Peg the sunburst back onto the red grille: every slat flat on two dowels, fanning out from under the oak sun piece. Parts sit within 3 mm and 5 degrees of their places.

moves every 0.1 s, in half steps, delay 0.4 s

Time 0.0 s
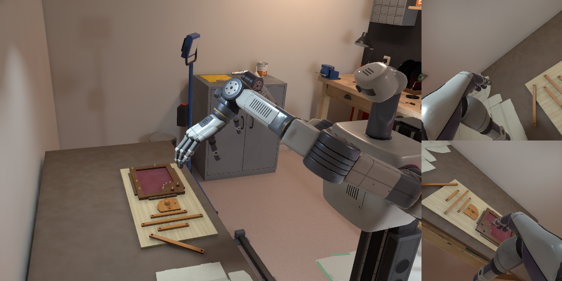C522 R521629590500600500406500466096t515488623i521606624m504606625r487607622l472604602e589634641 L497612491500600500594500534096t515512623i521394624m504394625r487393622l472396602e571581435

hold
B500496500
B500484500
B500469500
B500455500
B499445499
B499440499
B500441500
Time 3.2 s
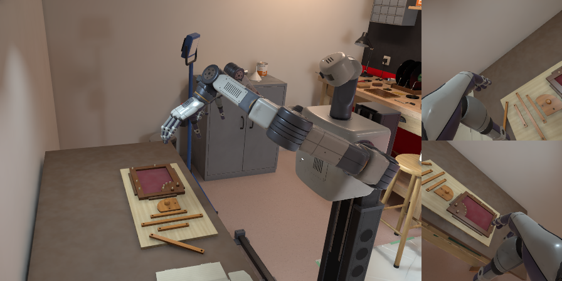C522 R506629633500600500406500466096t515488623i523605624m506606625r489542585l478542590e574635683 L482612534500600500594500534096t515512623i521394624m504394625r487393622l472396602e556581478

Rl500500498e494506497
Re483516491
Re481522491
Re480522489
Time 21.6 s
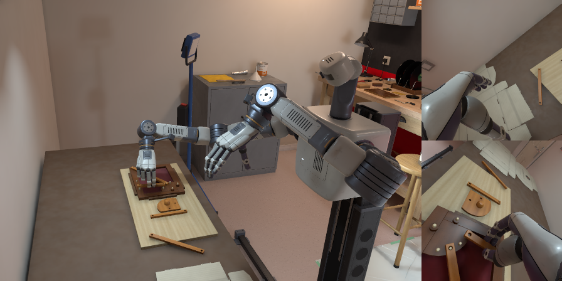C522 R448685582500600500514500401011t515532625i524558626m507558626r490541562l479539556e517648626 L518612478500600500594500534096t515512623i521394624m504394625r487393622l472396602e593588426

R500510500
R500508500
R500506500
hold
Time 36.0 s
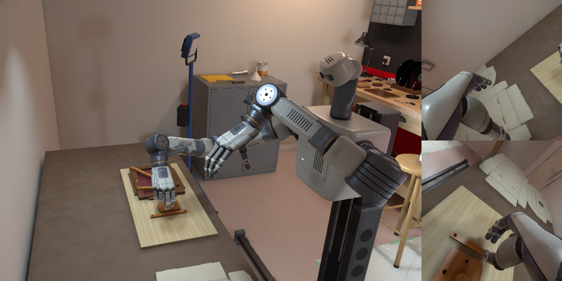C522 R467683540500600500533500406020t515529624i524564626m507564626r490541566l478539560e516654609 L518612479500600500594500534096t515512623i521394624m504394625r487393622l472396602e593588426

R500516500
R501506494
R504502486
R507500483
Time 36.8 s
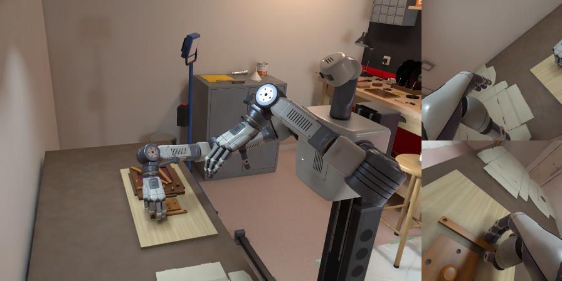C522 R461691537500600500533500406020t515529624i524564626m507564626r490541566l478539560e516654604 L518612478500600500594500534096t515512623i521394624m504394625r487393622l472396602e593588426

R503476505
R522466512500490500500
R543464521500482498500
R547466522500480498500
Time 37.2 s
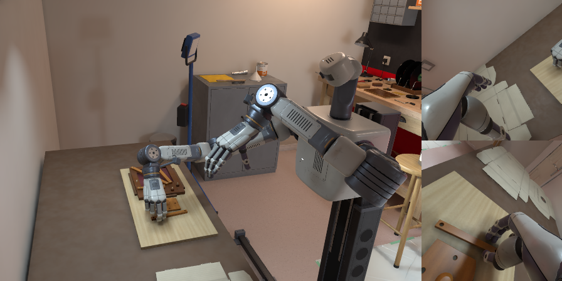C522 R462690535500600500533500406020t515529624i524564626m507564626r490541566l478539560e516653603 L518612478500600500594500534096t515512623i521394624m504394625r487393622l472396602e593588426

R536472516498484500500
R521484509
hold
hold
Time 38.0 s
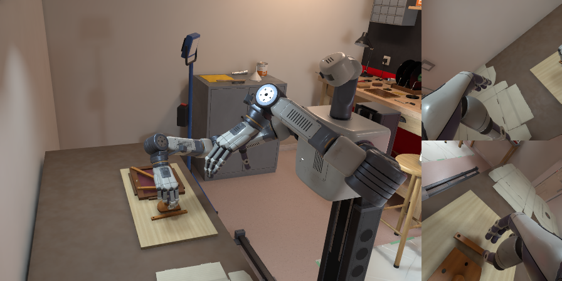C522 R471681540500600499546499411020t515529624i524564626m507564626r490541566l478539560e517654610 L518612478500600500594500534096t515512623i521394624m504394625r487393622l472396602e593588426

R498542500500506500500e508512511
R500536502e507512507
R502526500500502500500
R500516498
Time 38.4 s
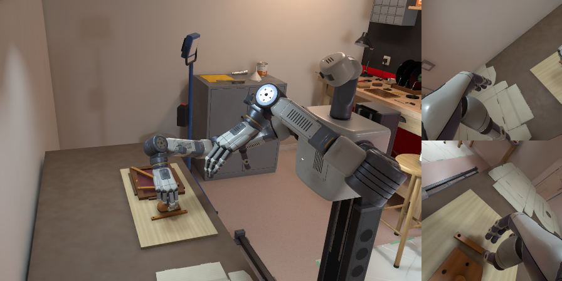C522 R471684540501600500544500410020t515529624i524564626m507564626r490541566l478539560e517656610 L518612478500600500594500534096t515512623i521394624m504394625r487393622l472396602e593588426

R500508498
R500504500
hold
hold
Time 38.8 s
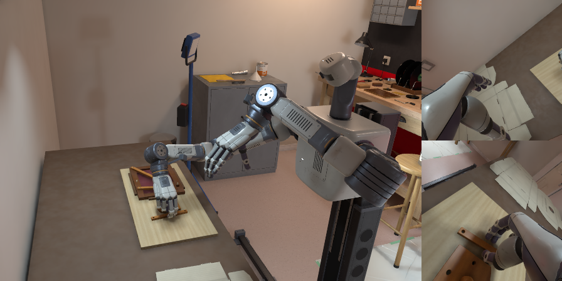C522 R471691540501600500542500409020t515529624i524564626m507564626r490541566l478539560e518658610 L518612479500600500594500534096t515512623i521394624m504394625r487393622l472396602e593588426

Rt500505500i500494500m500494500
hold
Rt500505500i500494500
Rt500505500i500494500m500493499
Rt500500499i500499500
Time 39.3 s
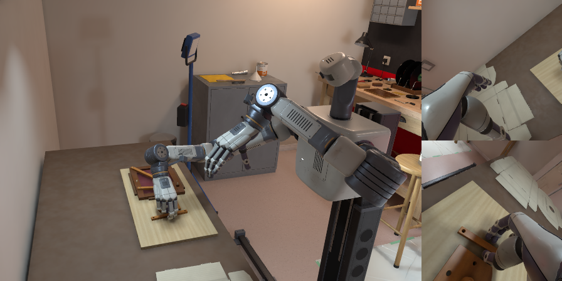C522 R471691540500600500542500409019t515529624i524563626m507564626r490541566l478539560e518658610 L518612478500600500594500534096t515512623i521394624m504394625r487393622l472396602e593588426

Rt500503499i499497499m499498499
Rt500504499r500500499l501500499
Rt501506499r500500498l501500498
R500500500t501505499r500500497
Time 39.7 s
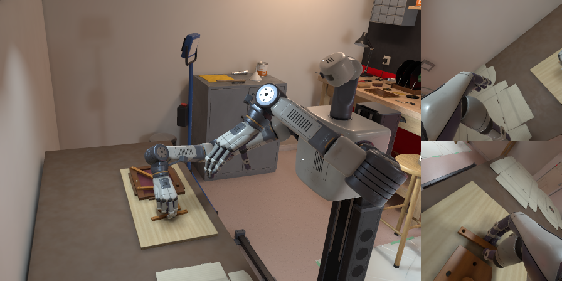C522 R471691539500600500542500409011t515532625i524558626m507558626r490541566l478539560e518658610 L518612478500600500594500534096t515512623i521394624m504394625r487393622l472396602e593588426

R500492500l500500498
R500480500
R498464502
R494456511500504500500
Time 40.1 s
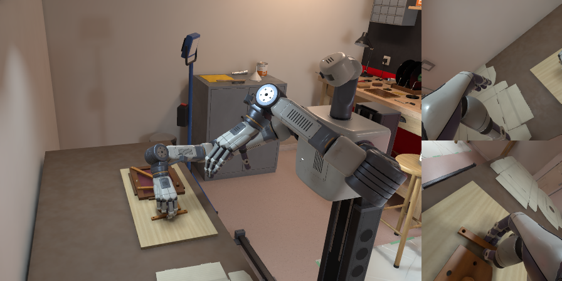C522 R471691540500600500542500409011t515532625i524558626m506559626r490541564l479539558e518658611 L518612479500600500594500534096t515512623i521394624m504394625r487393622l472396602e593588426

R483454530500512500500
R471460556500522500500
R461472579500528500500
R455484592500534500500
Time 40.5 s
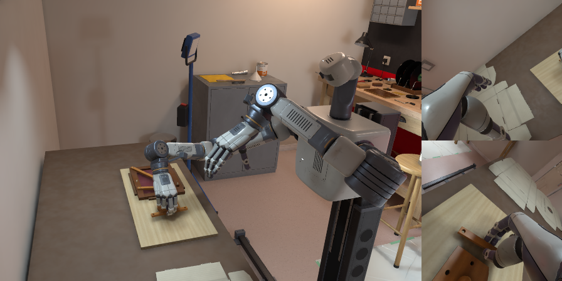C522 R471685540500600500541500409011t515532625i524558626m506559626r490540563l479539557e517656611 L518612478500600500594500534096t515512623i521394624m504394625r487393622l472396602e593588426

R452492596500536500500
R452496596500536500500
R452498596500536500500
R452500596500536500500
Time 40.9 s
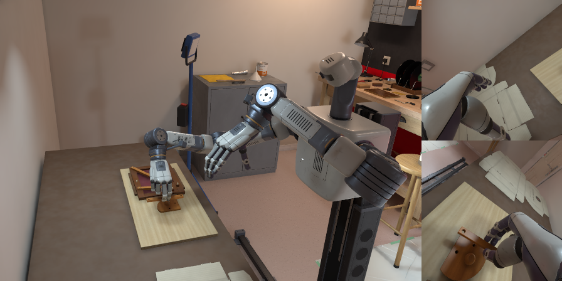C522 R465679552500600500526500404011t515532625i524558626m506559626r490540563l479539557e517654618 L518612478500600500594500534096t515512623i521394624m504394625r487393622l472396602e593588426

R452502596500536500500
R458504588502532500500
R462506577502528502500
R471514556500522502500t500504499
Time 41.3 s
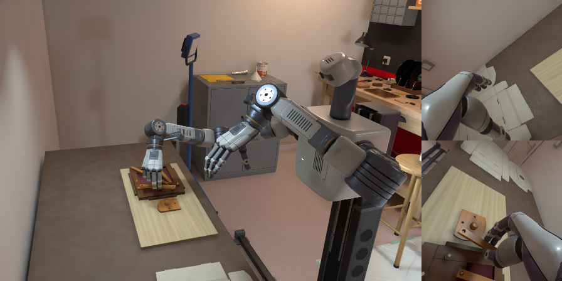C522 R454678574501600500498500400011t515532625i524558626m506559626r490540563l479539557e521652632 L518612478500600500594500534096t515512623i521394624m504394625r487393622l472396602e593588426

R483522534500514500500
R491524517
R497520506
R500514500
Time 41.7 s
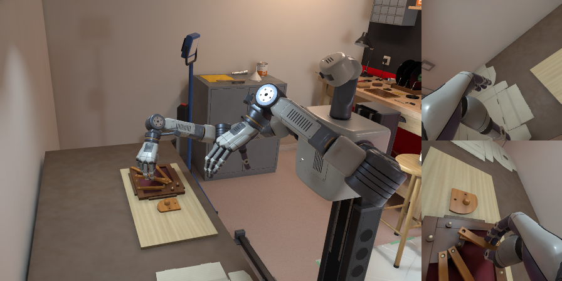C522 R446680589500600500479500402011t515532625i524558626m506559626r490540563l479539557e522651637 L518612479500600500594500534096t515512623i521394624m504394625r487393622l472396602e593588426

hold
R500500500
hold
hold
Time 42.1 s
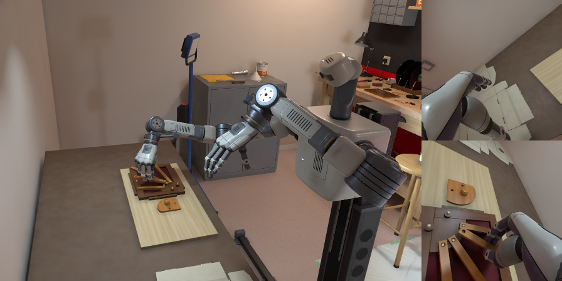C522 R445684592501600500475500403011t514532625i524558626m506559626r490540563l479539557e524652638 L518612478500600500594500534096t515512623i521394624m504394625r487393622l472396602e593588426

R502502500500504500500
R502504500500506500500
R502504502500506500500
hold
R500504500
R500506500
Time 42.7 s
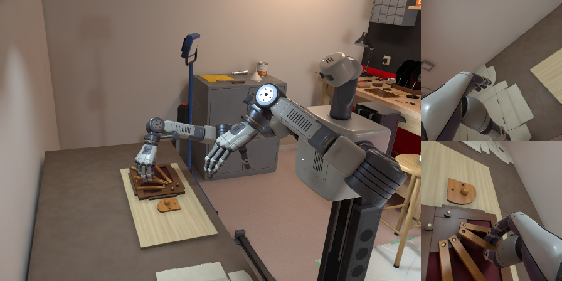C522 R445684592501600500473500404011t514532625i524558626m506559626r490540563l479539557e524652638 L518612478500600500594500534096t515512623i521394624m504394625r487393622l472396602e593588426

R500508500
R500508500
R500510500
R500510500
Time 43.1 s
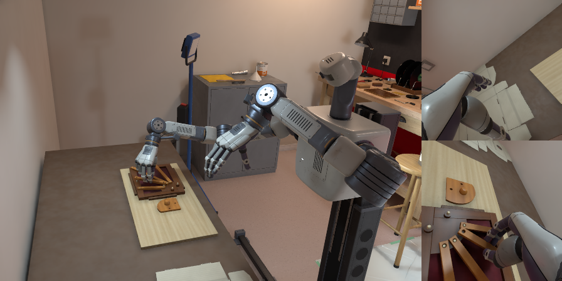C522 R445685592500600500472500404011t514532625i524558626m506559626r490540563l479539557e525653639 L518612478500600500594500534096t515512623i521394624m504394625r487393622l472396602e593588426

hold
hold
hold
R500502500t500503499
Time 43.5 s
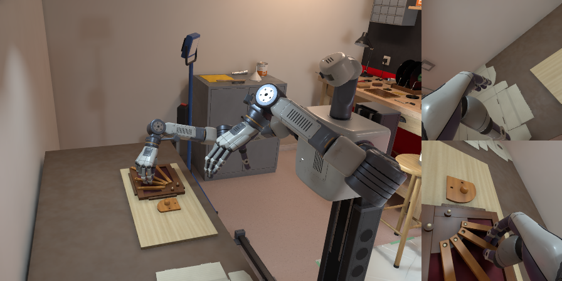C522 R445687593501600500472500404011t514533625i524558626m506559626r490540563l479539557e525654639 L518612478500600500594500534096t515512623i521394624m504394625r487393622l472396602e593588426

Rt500501500i500499500m500499500
R500494500t500499500i500501500m500501500
R500482500t500497500i500504500m500504500e499488508
R502466498t500495500i500505500m500505500
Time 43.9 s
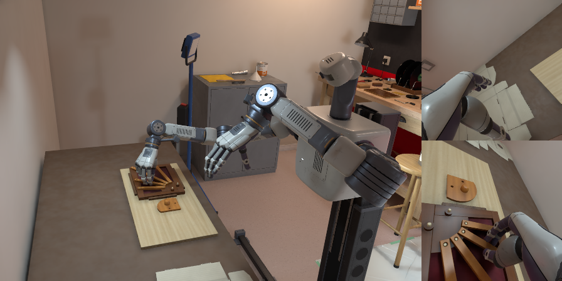C522 R445688592500600500472500404011t514532625i524558626m506559626r490540563l479539557e525654639 L518612478500600500594500534096t515512623i521394624m504394625r487393622l472396602e593588426

R502460498t500496500i500506500m500505500
R503472496t501499500r500500502l500500501
Ri500502500m500501500l500500502
Rt501502500r500500502
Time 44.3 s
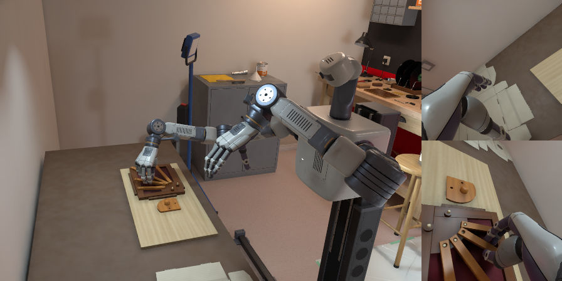C522 R445684592500600500472500404017t514530625i524561626m506562626r490540563l479539557e524652640 L518612478500600500594500534096t515512623i521394624m504394625r487393622l472396602e593588426

Ri500499500r500500502
Rl501500501
R503492494t500494500i500506500m500506500
R508482485500502500500i500506499
R519478467500504500500m500505499
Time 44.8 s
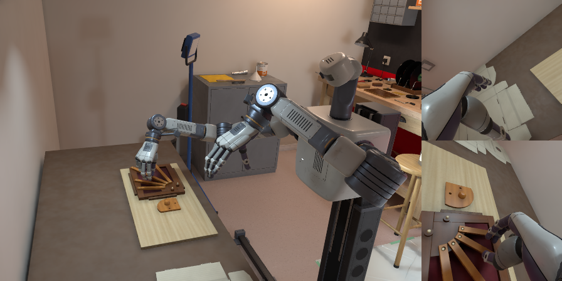C522 R445681592501600500472500404021t515529625i524565626m506565626r490540565l478539559e524651640 L518612478500600500594500534096t515512623i521394624m504394625r487393622l472396602e593588426

R533484446500508500500
R544490428500510500500
R549496421500510500500
R552498417500510500500
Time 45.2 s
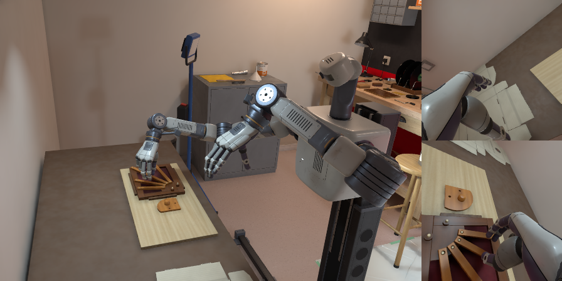C522 R447679590500600500471500404030t515524625i524569625m506570626r490540566l479539559e524651640 L518612478500600500594500534096t515512623i521394624m504394625r487393622l472396602e593588426

R552500417500510500500
R549502423500510500500
R543504432500510500500
R532508448
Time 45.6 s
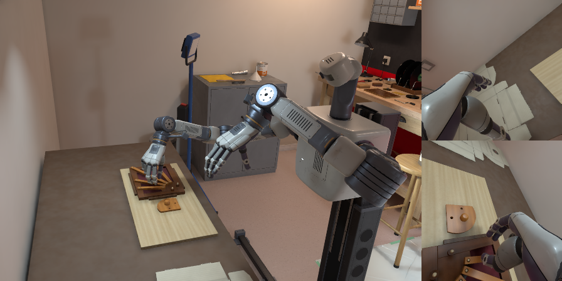C522 R457677573500600500464500407032t515523625i524570625m506571625r490540566l479539559e526655640 L518612478500600500594500534096t515512623i521394624m504394625r487393622l472396602e593588426

R519512469498504500500
R508512485
R503508494
hold
